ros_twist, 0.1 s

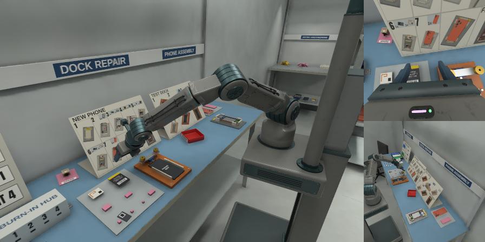R 636 414 110, 62 -14 -77, -22 -98 0, 72. Camera 47 947 614, 44 -80 -42, -88 -48 -1

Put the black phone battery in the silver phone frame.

twist: {linear: {x: -0.010, y: 0.143, z: -0.107}, angular: {x: -0.02, y: -0.02, z: 0.13}}
gripper: {position: 0.072}
